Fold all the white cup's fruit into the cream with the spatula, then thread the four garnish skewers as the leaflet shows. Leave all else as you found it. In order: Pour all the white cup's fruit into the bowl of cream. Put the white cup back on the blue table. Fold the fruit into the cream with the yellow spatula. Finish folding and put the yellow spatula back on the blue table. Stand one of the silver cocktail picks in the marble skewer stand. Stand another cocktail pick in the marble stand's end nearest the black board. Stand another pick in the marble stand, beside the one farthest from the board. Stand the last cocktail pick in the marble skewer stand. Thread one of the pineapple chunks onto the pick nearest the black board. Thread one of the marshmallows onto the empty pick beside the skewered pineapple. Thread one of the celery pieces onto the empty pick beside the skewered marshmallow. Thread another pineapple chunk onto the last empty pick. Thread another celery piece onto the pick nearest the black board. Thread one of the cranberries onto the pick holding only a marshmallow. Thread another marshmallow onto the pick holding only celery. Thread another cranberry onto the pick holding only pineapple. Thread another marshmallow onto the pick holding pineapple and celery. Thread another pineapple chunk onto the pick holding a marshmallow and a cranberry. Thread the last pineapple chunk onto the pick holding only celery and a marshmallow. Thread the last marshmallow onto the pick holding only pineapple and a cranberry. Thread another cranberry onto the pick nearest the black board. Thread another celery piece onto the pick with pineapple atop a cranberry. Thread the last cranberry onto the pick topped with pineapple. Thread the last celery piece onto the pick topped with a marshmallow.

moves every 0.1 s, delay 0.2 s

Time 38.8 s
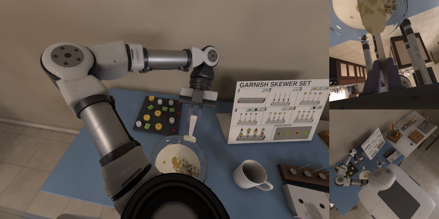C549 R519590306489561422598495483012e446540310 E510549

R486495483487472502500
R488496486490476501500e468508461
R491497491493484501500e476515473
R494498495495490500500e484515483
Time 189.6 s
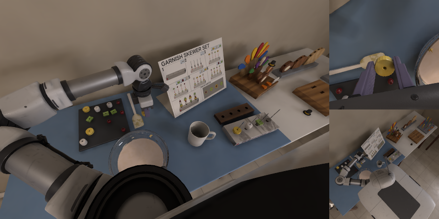C552 R486620342500600500534500406033e413556287 E478552

R565488495
R565489494501500500500
R564490492
R563492487
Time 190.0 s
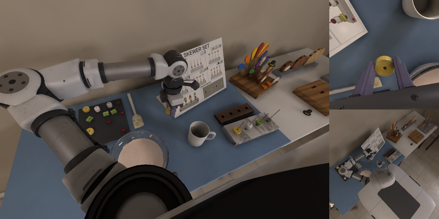C552 R513615340499600500534500406033e429550308 E478552

R562494482
R561497477
R560499475
R560499476
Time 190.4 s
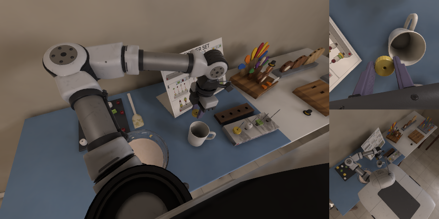C552 R540612332499600500534501406033e450546323 E478552

R562500481
R563500491
R564501500
R563501510
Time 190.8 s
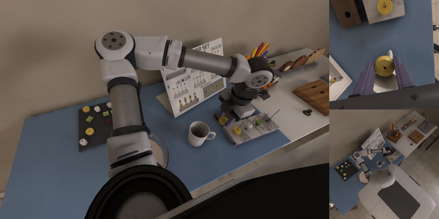C552 R569612325499600500534500406033e477544332 E478552

R562501518
R562500522
R561501523
R561501524
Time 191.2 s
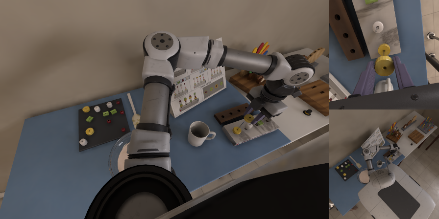C552 R593613330499600500534500406033e503547334 E478552

R559501524501500499500
R553501521
R544501518
R530500513
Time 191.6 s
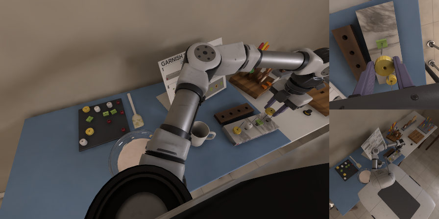C552 R618613339499600499534500406033e528553329 E478552

R518500509
R507500506
hold
hold
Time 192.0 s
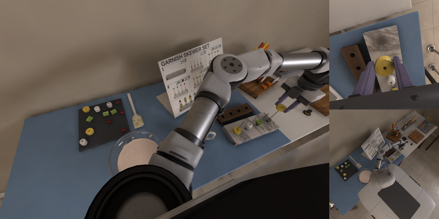C552 R627613343499600500534500406033e539556324 E478552

R500500501
hold
R501500500
R505501502
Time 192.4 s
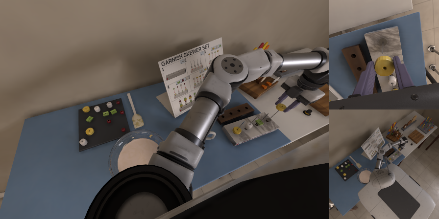C552 R627613343500600500534500406033e538556324 E478552

R509501504
R509501504
R507501503
R503503502500500499500
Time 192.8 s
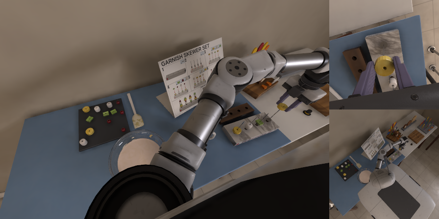C552 R630614345499600500534500406033e542557322 E478552

R501506501
R500509501
R500511500
R500513500
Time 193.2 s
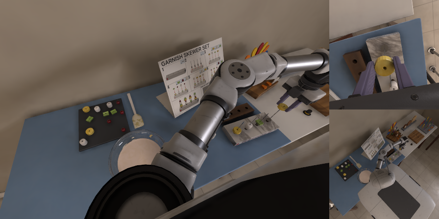C552 R631616345500600500534500406033e543558322 E478552

R500516500
R500520500
R500523500
R500525500
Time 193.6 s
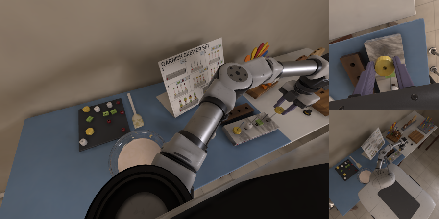C552 R631623345500600500534500406033e543562323 E478552

R500524500
R500522501
R500519500
R500513500
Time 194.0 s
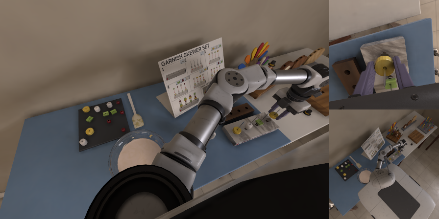C552 R631634345500600500534500406033e543567323 E478552

R500508500
hold
R500501500
hold
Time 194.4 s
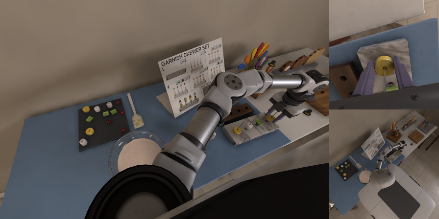C552 R631637345500600500534500406033e543569324 E478552

hold
R500500500500500500514
hold
hold
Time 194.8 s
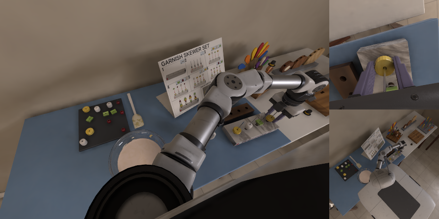C552 R631637345500600500534500406033e543569324 E478552

hold
hold
hold
R500496500
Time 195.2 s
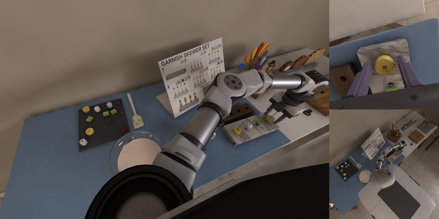C552 R631637345500600500534500406047e543569324 E478552

R500490500
R500479500
R500466500
R499458500500500500492
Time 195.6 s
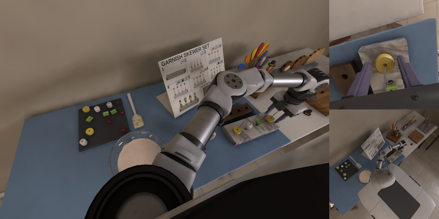C552 R631633345500600500534500406047e543566323 E478552

R497456499
R488464498500501501500
R474478498500503501500
R459491497500504500500
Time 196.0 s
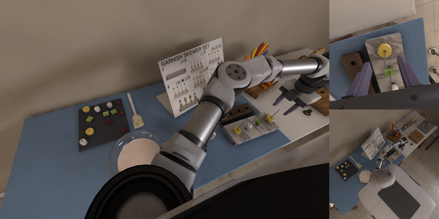C552 R629615345500600500533500406047e540558324 E478552

R446497496499504500500
R438500495499505500500
R435501495499505501500
R434501494499506501500
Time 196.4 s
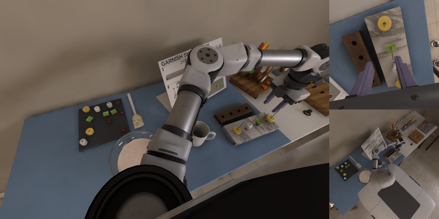C552 R608613343501600501527501404039e517552333 E478552

R434500494499506500500
R434501494499505500500
R434501494499505501500
R434501494499506501500
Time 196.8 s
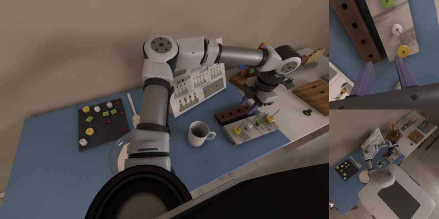C552 R580613341501600501519501402039e489548335 E478552

R435500494499506501500
R434501495499506501500
R434501496499505501500
R434502496499505500500
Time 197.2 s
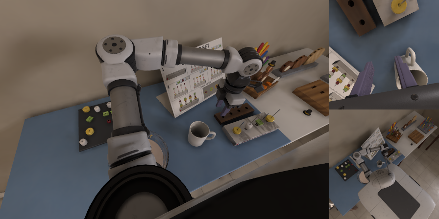C552 R549613338500600500510500400039e462547329 E478552

R434503497499506500500e440510467
R434504499500506501500
R434505501500506501500
R434506502499505500500
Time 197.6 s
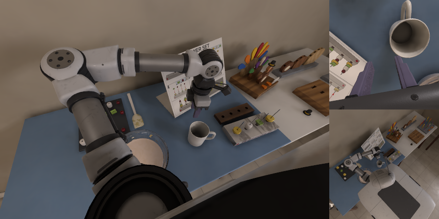C552 R524614337500600501503501400039e436550315 E478552

R434507503499505500500
R435509504500506501500
R436510505500506501500
R436510506500505500500
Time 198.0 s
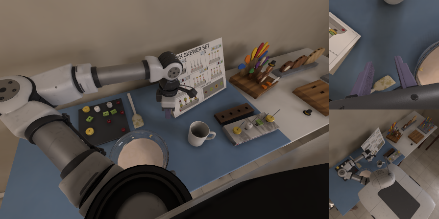C552 R496617338500600500494500400039e417555294 E478552

R435510507499505500500
R435511508499506501500
R436512509500506501500
R436512509500505501500
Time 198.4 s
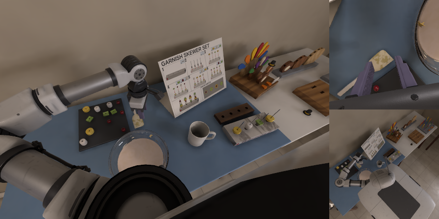C552 R469621341501600500486500401039e407560274 E478552

R436511508500505501500
R437511508500506500500
R437511508500506500500
R436511509500505501500
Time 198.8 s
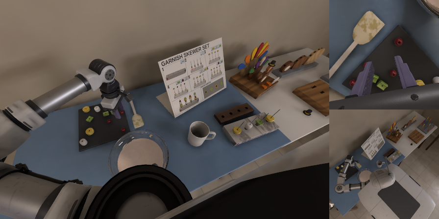C552 R442626345501600500478500402039e404565262 E478552

R436511509500505501500e498511492
R441510508500505501500
R449509507501505501500
R461507506501504500500
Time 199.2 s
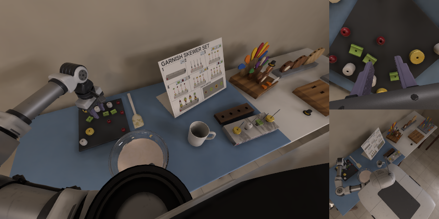C552 R415631348500600500471500404039e403569258 E478552

R475504504
R487502502500501501500
R495501501
hold
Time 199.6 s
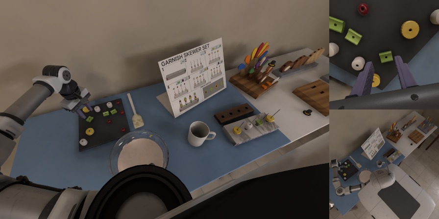C552 R403633350500600500467500406039e403571259 E478552

hold
hold
R499506500500499500500
R498514499
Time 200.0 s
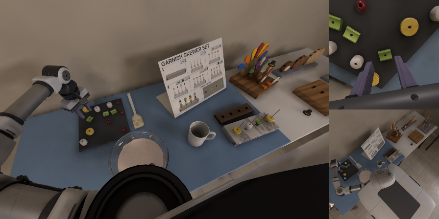C552 R402633350500600500467500406039e403571259 E478552

R498522499500499500500
R499525500500499500500
R500523500
R500517500
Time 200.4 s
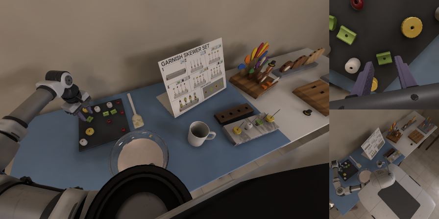C552 R402643350500600500468500405039e403575259 E478552

R500510500
hold
hold
R500499500500500500497
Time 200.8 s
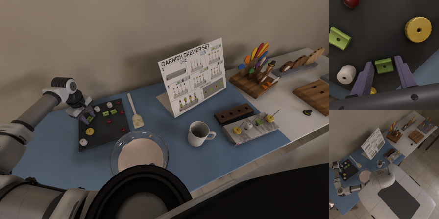C552 R402646350500600500468500405039e403577259 E478552

hold
hold
hold
R500500500500500500497
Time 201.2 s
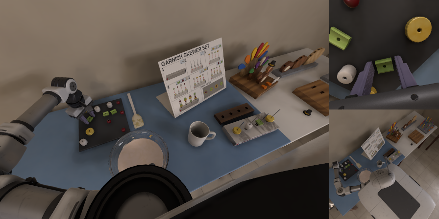C552 R402646350500600500468500405036e403577259 E478552

hold
R500500500500500500497
hold
R500500500500500500497
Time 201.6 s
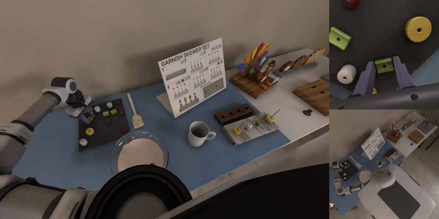C552 R402646350500600500468500405030e403577259 E478552

hold
R500500500500500500497
hold
hold
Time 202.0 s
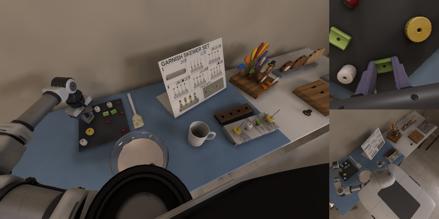C552 R402646350500600500468500405028e403577259 E478552

hold
R500494500
R500485500
R503473499
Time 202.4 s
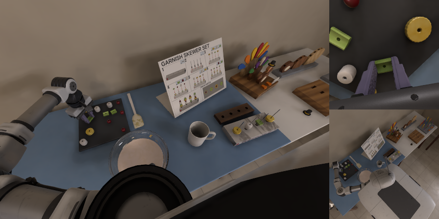C552 R402645350500600500468500405028e403576259 E478552

R508466498500499500500
R521470496500497500500
R537480493500495500500
R552487491500494500500
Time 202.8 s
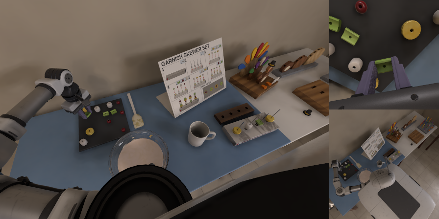C552 R408632348500600500471500404028e403570258 E478552

R561491489500493499500e500497499
R565492489500492499500
R566492489500492500500
R566492488499492500500
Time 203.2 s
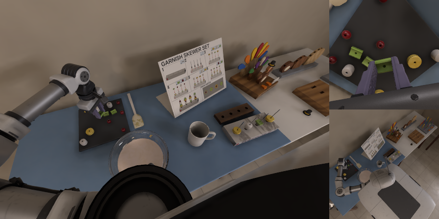C552 R430628344500600501480501402028e403567258 E478552

R566492488500492499500
R567492488500492499500
R566492488500493499500
R566492489500493499500
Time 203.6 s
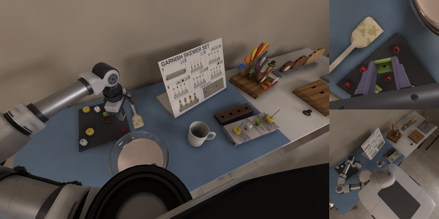C552 R462625339499600500493500400028e405563266 E478552

R567492489500492500500
R567492488500492500500
R567492488500492499500
R566492489500492499500
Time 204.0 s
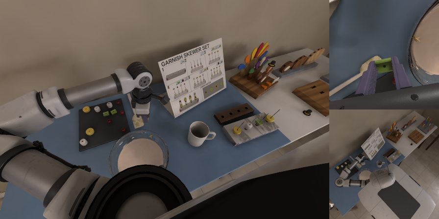C552 R490621333499600500505500400028e411558284 E478552

R566492489500492499500
R567492488500492499500
R567491488500492499500
R566491488500493499500
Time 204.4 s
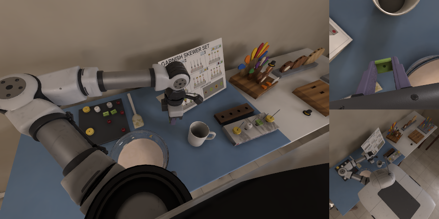C552 R515618329500600500515500401028e427552307 E478552

R566492488500493499500
R566492489500492500500
R567492491500492500500
R567494496500494499500
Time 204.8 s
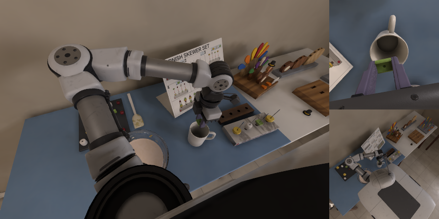C552 R543615324499600500526500403028e453546325 E478552

R565496501500495499500
R558498507
R549499511501498499500
R534500511
